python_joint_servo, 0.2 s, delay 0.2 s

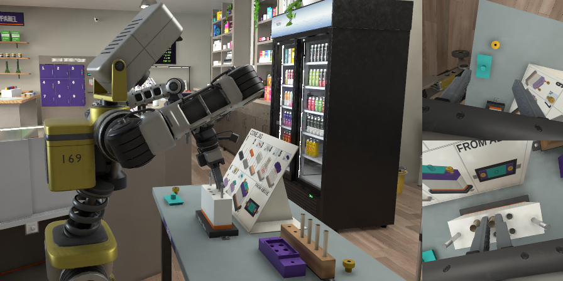R joints 116 2 -112 107 -86 70 -70, 380 36 135, 29 -6 -96, -16 -99 1, 11. L joints 100 82 -80 114 100 -107 -66, 350 378 223, 0 0 -100, 99 -16 0, 72. Torso joints 424. Base. Camera -147 -1109 479, 39 91 -16, 92 -40 1
right.servo_j([2.023, 0.042, -1.950, 1.859, -1.503, 1.224, -1.221])
right.gripper.move(0.011)
left.servo_j([1.745, 1.426, -1.397, 1.985, 1.739, -1.873, -1.147])
left.gripper.move(0.072)
torso.move(0.424)
base.move(0.000, 0.000, 0.000)

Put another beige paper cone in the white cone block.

right.servo_j([2.022, 0.036, -1.950, 1.852, -1.495, 1.232, -1.227])
right.gripper.move(0.018)
